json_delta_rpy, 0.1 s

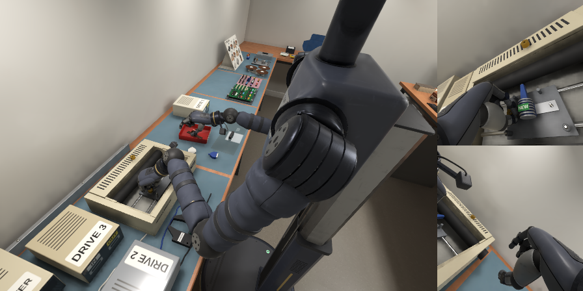R 501 -230 180, 57 10 -82, 76 31 57, 32, tips 15 15 124, 15 79 125, 6 43 74, -10 41 66, -21 39 59. L 519 56 63, 0 -1 -100, -94 -35 0, 0, tips 13 -35 126, 23 -45 122, 7 -44 69, -10 -41 63, -22 -41 56. Base. Camera 130 491 764, 21 -74 -63, -93 -35 10

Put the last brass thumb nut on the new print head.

{"left": {"grip": 0.02, "thumb": {"thumb_x": -0.2, "thumb_y": 1.4, "thumb_z": -0.5}, "index": {"index_x": 0.0, "index_y": -1.6, "index_z": -0.3}}}
